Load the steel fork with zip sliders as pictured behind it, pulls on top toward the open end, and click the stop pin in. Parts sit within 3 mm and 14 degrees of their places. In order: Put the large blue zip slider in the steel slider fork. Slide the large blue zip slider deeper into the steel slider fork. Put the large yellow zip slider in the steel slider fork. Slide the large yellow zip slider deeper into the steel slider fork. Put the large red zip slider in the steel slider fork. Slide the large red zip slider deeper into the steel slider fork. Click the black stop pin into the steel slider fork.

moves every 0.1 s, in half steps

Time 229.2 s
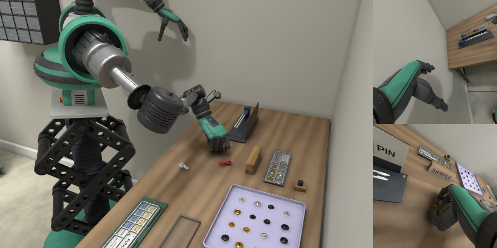C528 R525647482499600500567500425006t519532607i519560608m507545562r490543556l478542551e481578423 L482570601500600500400500500096t515512623i521394624m504394625r487393622l472396602e381517637

R500506500
R500506500
R500506500
R500498500
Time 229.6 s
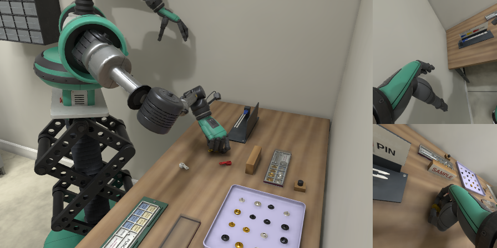C528 R526648482500600500567500425006t519532607i519560608m507545562r490543556l478542551e481578424 L482570601500600500400500500096t515512623i521394624m504394625r487393622l472396602e381517637

Rt499506497i501492496
hold
hold
hold
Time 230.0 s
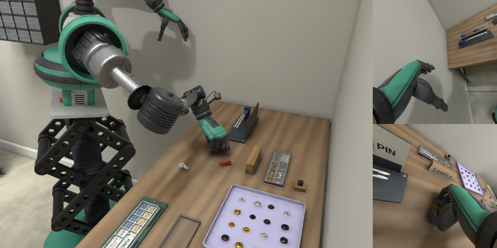C528 R526648482500600500567500425006t518532607i518560608m507545562r490543556l478542551e481578424 L482570601500600500400500500096t515512623i521394624m504394625r487393622l472396602e381517637

hold
hold
R500502500
hold
R497504499
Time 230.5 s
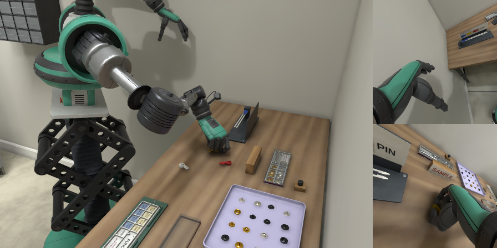C528 R526648482500600500567500425006t518532607i518560608m507545562r490543556l478542551e481578424 L482570601500600500400500500096t515512623i521394624m504394625r487393622l472396602e381517637

hold
hold
R500504500500500500500t500503498i501495498
Rt500501500i500499500
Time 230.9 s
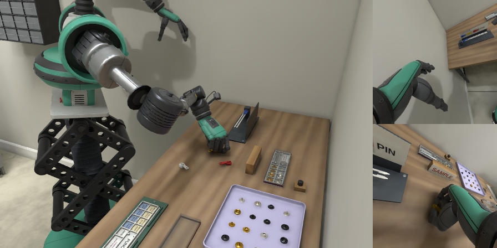C528 R526648482500600500567500425006t518532607i518560608m507545562r490543556l478542551e481579424 L482570601500600500400500500096t515512623i521394624m504394625r487393622l472396602e381517637

Rt500499500i500501500
Rt500498500i500502500
Rt500497500i500503500
R499502498t500496500i500503500
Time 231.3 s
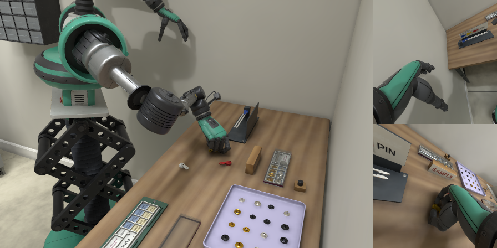C528 R526648482500600500567500425009t518530606i518562607m507545562r490543556l478542551e481579424 L482570601500600500400500500096t515512623i521394624m504394625r487393622l472396602e381517637

Rt499492500i499510500m500499504r500499502l500499501
Rt498491501i498510501m500498507r500498506l500499503
Rt498493500i498510500m500498508r500499505l500499503
Rt499496500i499506501m500500506r500499503l501498506
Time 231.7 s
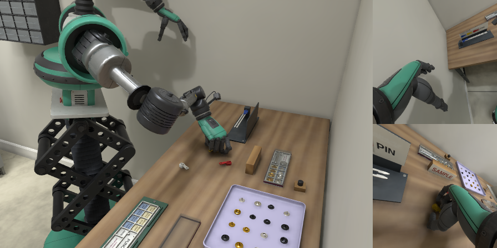C528 R525648482500600500567500425021t517521606i517572607m507543570r490541561l478541554e481579423 L482570601500600500400500500096t515512623i521394624m504394625r487393622l472396602e381517637

Rt499499500i499502501m500501506r500499506l501498506
Rt500502500i500499501m500501503r500499505
Rt501506499i501495499m499500500r500500502l500500501
Rt501508498i501492498m500500497r500500497l501500497
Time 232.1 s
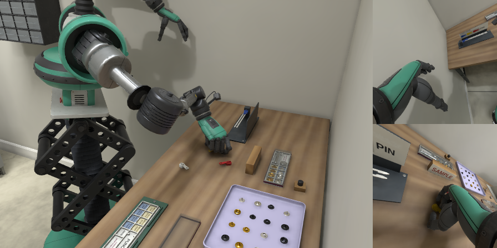C528 R525648482500600500567500425018t517524606i517569606m506544573r490541565l479539559e481579423 L482570601500600500400500500096t515512623i521394624m504394625r487393622l472396602e381517637

Rt501507498m500500497
Rt501506499i501495499m500500497r500500497l501501497
Rt500497501i499504502m500500503r500500502l500500503
Rm500500502r500500502
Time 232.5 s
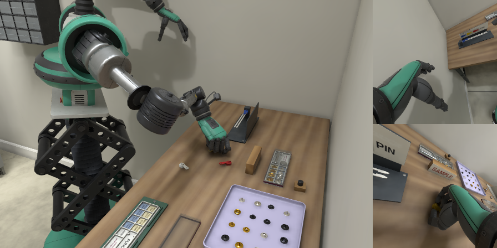C528 R525648482500600500567500425010t518529605i518564606m506543570r490540562l479539556e481579423 L482570601500600500400500500096t515512623i521394624m504394625r487393622l472396602e381517637

Rt499495502i499505502m500500504r500499503l500500503
Ri499504502r500500502l500500501
R500498500
R500494500t500499500
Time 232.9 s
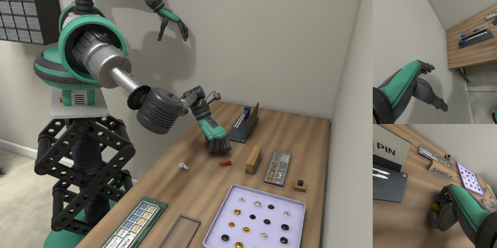C528 R525648482500600500567500425016t517525607i517569607m506543574r490540565l479539559e481579423 L482570601500600500400500500096t515512623i521394624m504394625r487393622l472396602e381517637

R499488498i499503501
R497480499i500501500
R491476500i500499500
R487478500i500498499
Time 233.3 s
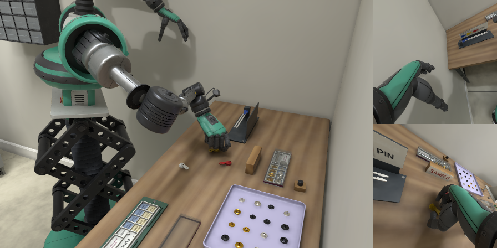C528 R524644482500600500567500425018t517524606i517571608m506543574r490540566l479539559e481577423 L482570601500600500400500500096t515512623i521394624m504394625r487393622l472396602e381517637

R486486498
R488492497
hold
hold
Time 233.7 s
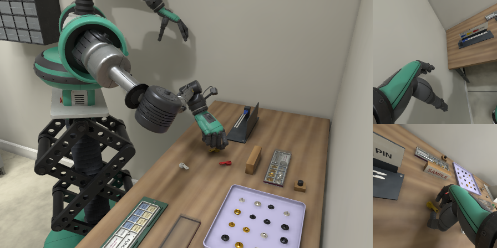C528 R522643482500600500567500425018t517524606i517570607m506543574r490540566l479539559e480577421 L482570601500600500400500500096t515512623i521394624m504394625r487393622l472396602e381517637

hold
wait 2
R498500501500506500500
R499500503500516500500
R500500504500530500500
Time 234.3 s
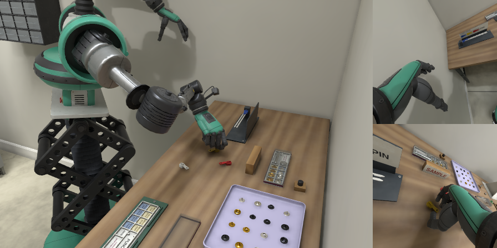C528 R522643482500600500561500421018t517524606i517570607m506543574r490540566l479539559e481577422 L482570601500600500400500500096t515512623i521394624m504394625r487393622l472396602e381517637

R500498504500538500500
R499500503500536500500
R499500503500526500500
hold
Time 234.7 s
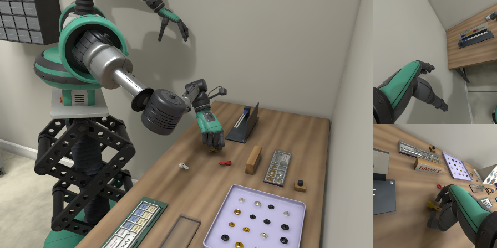C528 R522643483500600500544500410018t517524606i517570607m506543574r490540566l479539559e483581427 L482570601500600500400500500096t515512623i521394624m504394625r487393622l472396602e381517637

hold
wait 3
R502502499
R504506498
R504510498
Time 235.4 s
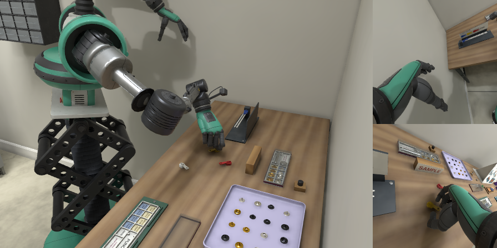C528 R522643483500600500542500409018t517524606i517570607m506543574r490540566l479539559e483581427 L482570601500600500400500500096t515512623i521394624m504394625r487393622l472396602e381517637

R504510498
R506510499497500499500
R506510499
R506510499
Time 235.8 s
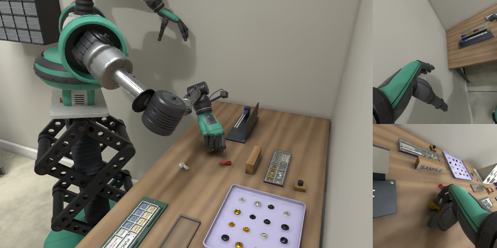C528 R523645482500600499543499409018t517524606i517570607m506543574r490540566l479539559e483582428 L482570601500600500400500500096t515512623i521394624m504394625r487393622l472396602e381517637

R505510497497500499500
R505508497
R502508499
R500506500
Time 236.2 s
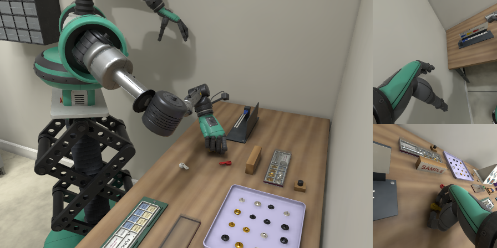C528 R525647482501600498542498409018t517524606i517570607m506543574r490540566l479539559e483583429 L482570601500600500400500500096t515512623i521394624m504394625r487393622l472396602e381517637

R500506500
R500504500
R500500500
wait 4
Rt500500501
hold
R500502500
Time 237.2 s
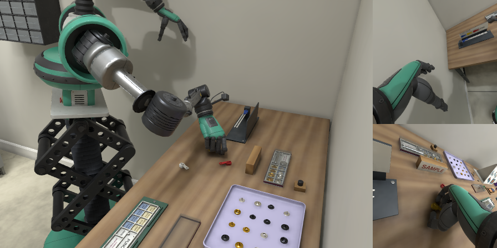C528 R525648482501600498543498410017t517524606i517569607m506543574r490540566l479539559e483583429 L482570601500600500400500500096t515512623i521394624m504394625r487393622l472396602e381517637

R500506500
hold
R499506498
Rt501500501
hold
Ri500500501
Rt501504501i500497501
R499508498t501505500i501496500
Ri501495500
R499510498i501495500
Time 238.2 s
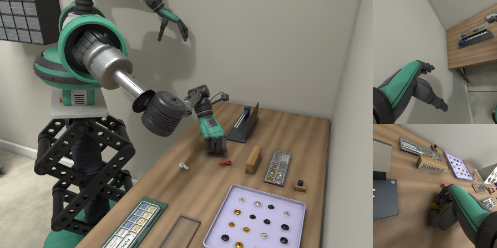C528 R524648482501600498543498410012t517527606i518566607m506543574r490540566l479539559e483583429 L482570601500600500400500500096t515512623i521394624m504394625r487393622l472396602e381517637

Ri500496501
Ri500496501
R499510498t500502501i500496501
Rt500503501i500496501
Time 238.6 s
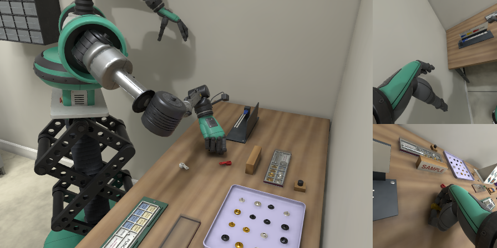C528 R525648482501600498542498409008t517530606i518561607m506543574r490540566l479539559e483583429 L482570601500600500400500500096t515512623i521394624m504394625r487393622l472396602e381517637

Rt500504501i500496501
Ri500498501
Rt500502499i500498499m500500499
Rt501504498i501496498m500500497r500500498l500500498
R500510500t501507497i501493497r500500497l501500497
Rt501506498m500500497
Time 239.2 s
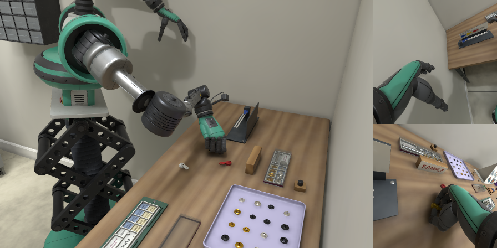C528 R525648482501600498542497409004t517532605i518560607m506543572r490540564l479539558e483583429 L482570601500600500400500500096t515512623i521394624m504394625r487393622l472396602e381517637

Rt501506498m500500497r500500497l501501497
Rm500500497r500500497
hold
Rm500500497r500500497l500500498
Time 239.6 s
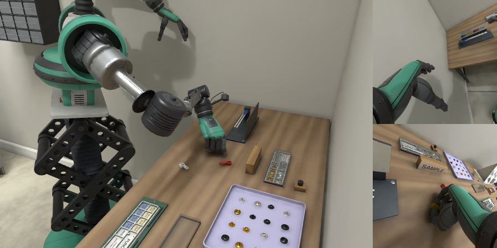C528 R525648482501600498542497409004t517533606i518560607m506543568r491540560l479540555e483584429 L482570601500600500400500500096t515512623i521394624m504394625r487393622l472396602e381517637

hold
R502500499500500500500
R500498500m500500497r499501498l500501498
R500496500
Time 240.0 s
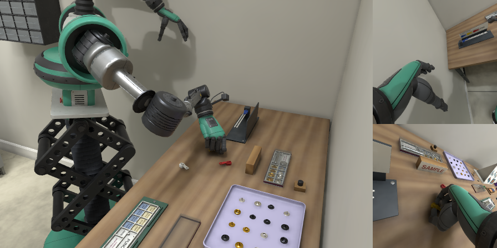C528 R525648482501600498542497409004t518533606i518560608m506544565r490540558l479540553e483583429 L482570601500600500400500500096t515512623i521394624m504394625r487393622l472396602e381517637

R499488503t500503499i501495498
R502478504501498502500t500501499i501496498m500501499r500502499l500501499
R511466513501492502500m500501500l500501500
R520460524501486502500m500501501r500501500
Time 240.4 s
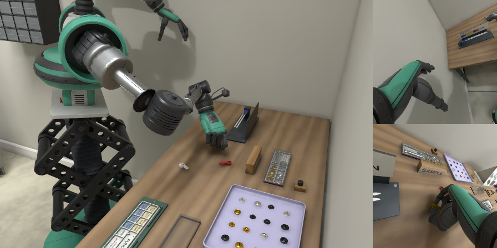C528 R526643484501600498545498411005t518533606i518560608m506544564r490542557l478542552e484582429 L482570601500600500400500500096t515512623i521394624m504394625r487393622l472396602e381517637

R534462539502476499500r500500501l500500501
R546470555503466501500
R553478564501460502500
R553486564501462502500
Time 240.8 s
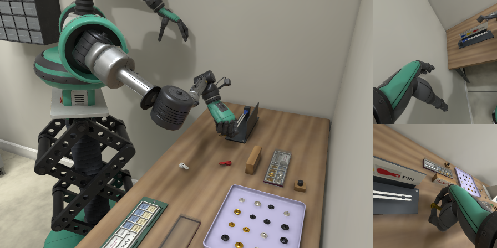C528 R535637495500600499565500424005t518533606i518560608m506545565r490542558l478541552e488581434 L482570601500600500400500500096t515512623i521394624m504394625r487393622l472396602e381517637

R541494549502470499500t500502499i501495498
R526498532502480499500t500503498m500500499r500501499l500500499e512492516
R514500515502488499500t500504498i501494497
Rt499503499i500495498m500500498r500501498
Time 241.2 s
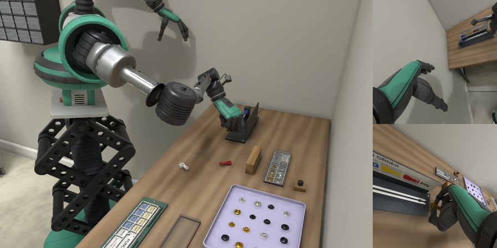C528 R540637501499600500574500433005t518533606i519560608m506545564r490543557l478541552e491580438 L482570601500600500400500500096t515512623i521394624m504394625r487393622l472396602e381517637

Rt499501499i500496498m500500499r499500500
Rm500500501
Rl501500501
Rr500500501
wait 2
R501500502500502500500
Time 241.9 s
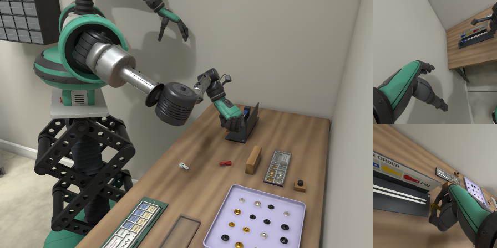C528 R540637501500600500574500433005t517532606i518560608m506545564r490543558l478541552e491580438 L482570601500600500400500500096t515512623i521394624m504394625r487393622l472396602e381517637

R503500505500504500500
R506502508500506500500
R508502507500506500500
R508502507500506500500
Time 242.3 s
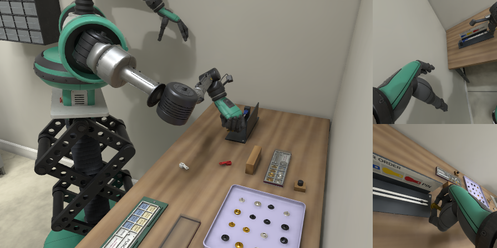C528 R541638502500600500572501430005t517532606i518560608m506545564r490543558l478541552e491581440 L482570601500600500400500500096t515512623i521394624m504394625r487393622l472396602e381517637

R506500508499506498500
R504500509499506498500
R503500507
R503500507502504499500
